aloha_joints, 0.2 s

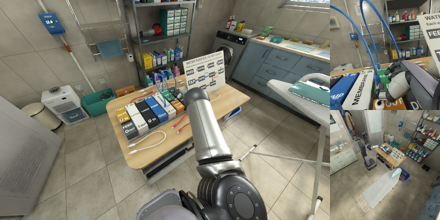R joints 102 22 -33 64 -55 71 112, 625 -362 858, 44 75 -49, 89 -42 17, 14, tips 14 21 90, 14 58 92, 6 37 62, -8 34 56. Torso joints 703. Base. Head -28 48. Camera 121 -40 1375, 59 -32 -74, -47 -88 0
[1.774, 0.377, -0.572, 1.110, -0.960, 1.240, 1.961, 0.17, 0.014, 0.021, 0.090, 0.014, 0.058, 0.092, 0.006, 0.037, 0.062, -0.008, 0.034, 0.056, 0.703, 0.000, 0.000, 0.000, -0.494, 0.836]

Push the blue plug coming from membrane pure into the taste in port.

[1.796, 0.331, -0.617, 1.103, -1.056, 1.170, 2.138, 0.18, 0.015, 0.020, 0.090, 0.015, 0.058, 0.092, 0.006, 0.037, 0.062, -0.008, 0.034, 0.056, 0.703, 0.000, 0.000, 0.000, -0.492, 0.836]
